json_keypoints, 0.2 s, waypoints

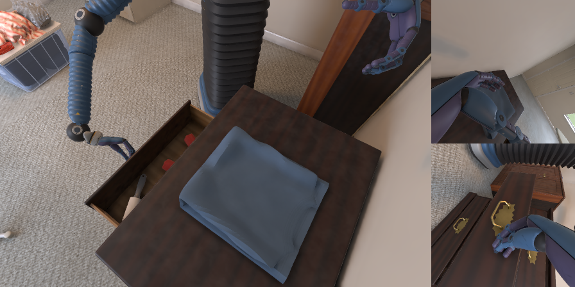R 727 -628 91, 72 33 -61, -42 91 0, 0, tips 14 42 143, 23 46 141, 5 47 142, -10 41 135. L 876 46 737, 16 -98 -13, -89 -20 41, 116, tips 15 27 139, 23 -111 142, 6 -111 142, -11 -112 137. Camera 1244 -322 1007, -51 10 -85, 18 98 1
{"right": {"points": [641.2, -668.4, 164.7, 731.3, -637.5, 91.0, 722.9, -619.3, 91.0], "thumb": [13.7, 41.9, 142.7], "index": [23.0, 46.0, 141.4], "middle": [5.4, 47.3, 141.7], "ring": [-10.0, 41.4, 134.9]}, "left": {"points": [855.9, 163.9, 751.9, 814.9, 32.7, 764.5, 936.4, 60.3, 709.2], "thumb": [15.1, 26.8, 138.8], "index": [23.0, -110.9, 142.2], "middle": [6.0, -110.8, 142.1], "ring": [-10.5, -111.5, 137.5]}}

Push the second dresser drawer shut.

{"right": {"points": [680.9, -629.2, 165.5, 770.9, -598.8, 91.5, 762.6, -580.6, 91.5], "thumb": [14.8, 41.9, 142.3], "index": [23.2, 43.6, 141.6], "middle": [5.4, 44.4, 141.7], "ring": [-10.7, 46.3, 137.7]}, "left": {"points": [856.7, 164.1, 751.2, 815.7, 32.9, 763.8, 937.1, 60.4, 708.5]}}
